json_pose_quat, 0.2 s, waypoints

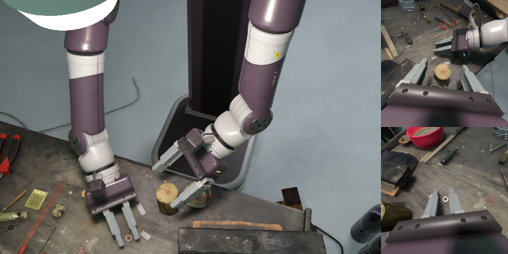R 630 -3 20, 58 55 -60, 69 -73 0, 23. L 528 59 106, 55 -55 -63, -71 -71 0, 80. Camera 824 207 791, -54 -18 -82, -32 95 -1
{"right": {"position": [0.630, -0.003, 0.020], "rotation": [0.168, -0.830, -0.330, -0.416], "gripper": 0.023}, "left": {"position": [0.528, 0.059, 0.106], "rotation": [0.166, 0.833, -0.346, 0.399], "gripper": 0.080}}

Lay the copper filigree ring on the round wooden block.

{"right": {"position": [0.629, -0.003, 0.018], "rotation": [0.168, -0.830, -0.331, -0.417]}}
